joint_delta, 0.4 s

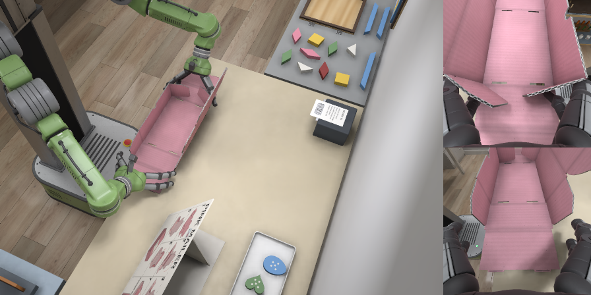R joints 26 29 22 15 83 -115 3, 524 -215 31, -1 79 -61, 100 2 0, 126, tips 18 -94 134, 18 93 135, -18 93 135, -18 -92 135. L joints 9 2 50 24 72 -102 17, 527 105 27, 1 -65 -76, -100 -2 0, 126, tips 18 92 136, 18 -98 133, -18 -61 144, -18 57 144. Torso joints 783. Base. Camera 971 -721 1179, -19 50 -85, 92 39 2

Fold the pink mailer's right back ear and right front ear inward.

R499518478498495508492500i500500500m500500500r500500500 L495512482492492509497500t500498501i500503503m500495500r500497501 B500500500
